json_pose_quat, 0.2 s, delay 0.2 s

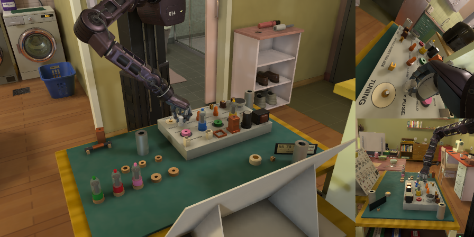R 353 -266 82, 0 0 -100, 71 71 0, 14, tips 10 26 104, 20 54 105, 5 51 105, -9 35 48, -18 34 44. Base. Camera 999 -1020 640, -58 66 -49, 76 64 -4
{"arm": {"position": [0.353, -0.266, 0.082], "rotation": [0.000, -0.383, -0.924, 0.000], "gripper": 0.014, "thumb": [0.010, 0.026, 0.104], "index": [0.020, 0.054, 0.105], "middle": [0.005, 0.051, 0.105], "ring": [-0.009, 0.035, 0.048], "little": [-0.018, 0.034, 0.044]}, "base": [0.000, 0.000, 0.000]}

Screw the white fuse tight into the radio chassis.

{"arm": {"position": [0.352, -0.264, 0.082], "rotation": [-0.001, -0.539, -0.842, 0.002], "gripper": 0.000, "thumb": [0.018, 0.037, 0.101], "index": [0.019, 0.048, 0.103], "middle": [0.005, 0.048, 0.103], "ring": [-0.008, 0.035, 0.047], "little": [-0.018, 0.035, 0.043]}}
